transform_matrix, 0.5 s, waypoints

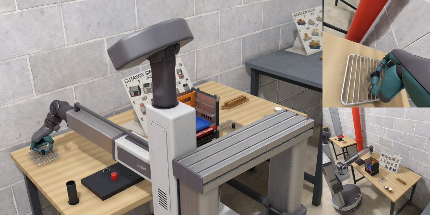R 838 222 18, -1 -4 -100, 49 87 -4, 0, tips 18 34 104, 19 60 104, 7 32 74, -8 28 68, -17 30 59. Base. Camera -821 738 959, 74 -53 -41, -60 -80 -6
matrix: -0.872 0.489 -0.007 0.838 0.489 0.871 -0.040 0.222 -0.014 -0.038 -0.999 0.018; gripper: 0.000; thumb: 0.018 0.034 0.104; index: 0.019 0.060 0.104; middle: 0.007 0.032 0.074; ring: -0.008 0.028 0.068; little: -0.017 0.030 0.059
base: 0.000 0.000 0.000

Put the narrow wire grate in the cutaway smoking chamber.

matrix: -0.715 0.698 -0.024 0.815 0.699 0.714 -0.037 0.193 -0.009 -0.044 -0.999 0.091; thumb: 0.018 0.039 0.101; index: 0.020 0.051 0.100; middle: 0.007 0.032 0.071; ring: -0.008 0.028 0.064; little: -0.016 0.030 0.059
base: 0.001 0.001 0.001
